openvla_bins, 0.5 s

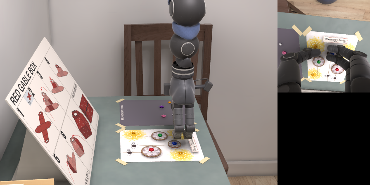R 117 114 1190, 0 91 42, 8 42 -91, 16, tips 0 -20 159, 15 18 160, -15 18 161. Base. Camera 1426, 1 -91 -42

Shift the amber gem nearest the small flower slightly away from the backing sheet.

126 137 102 129 68 100 27 128 128 128 128 128 128 128 128 128 128 128 128
